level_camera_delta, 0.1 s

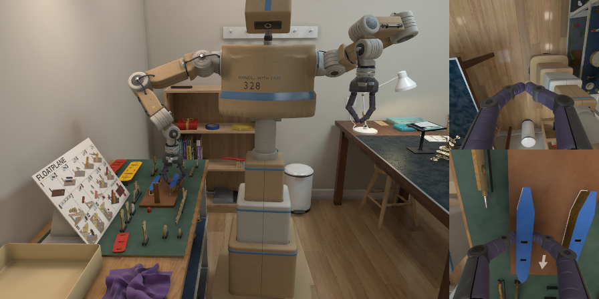R -233 617 1410, -1 100 1, -100 -1 3, 17, tips 0 -17 145, 0 17 146. L 471 274 1163, 0 100 0, -99 0 10, 0, tips 0 9 145, 0 -5 146. Base. Camera 667, 0 31 95, 100 1 0

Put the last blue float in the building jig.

R499508500501500500485t500529484i500458473 L500500500500500500501t500498499i500504499 B500500500
